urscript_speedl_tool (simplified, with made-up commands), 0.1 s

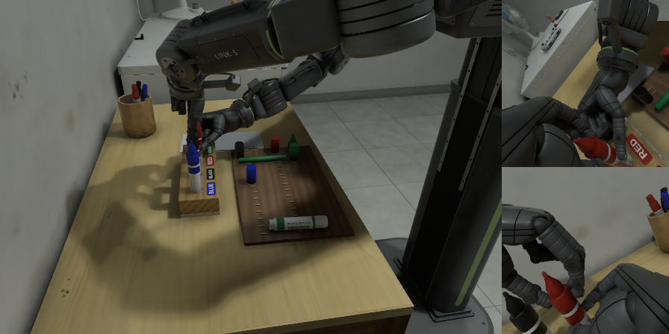R -116 366 661, -34 33 -88, -93 -1 36, 7, tips 13 25 104, 13 51 105, 5 37 53, -8 36 47, -18 35 43. L -118 327 656, -12 99 -2, 9 0 -100, 18, tips 14 -24 104, 20 -57 106, 5 -52 104, -9 -35 47, -18 -35 43. Base. Camera 1195, -1 54 84, 100 1 0

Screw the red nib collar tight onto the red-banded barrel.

right: speedl(in_tool([0.000, 0.000, 0.000, 0.00, 0.00, 0.00]), a=5)
right: rq_move(255)
right: set_thumb([0.000, 0.000, 0.000])
right: set_index([0.000, 0.000, 0.000])
right: set_middle([0.000, 0.000, 0.000])
right: set_ring([0.000, 0.000, 0.000])
right: set_little([0.000, 0.000, 0.000])
left: speedl(in_tool([-0.008, 0.000, 0.002, -0.10, 0.23, -1.46]), a=5)
left: rq_move(176)
left: set_thumb([0.000, 0.000, 0.000])
left: set_index([0.000, 0.000, 0.000])
left: set_middle([0.000, 0.000, 0.000])
left: set_ring([0.000, 0.000, 0.000])
left: set_little([0.000, 0.000, 0.000])
set_base([0.000, 0.000, 0.00])
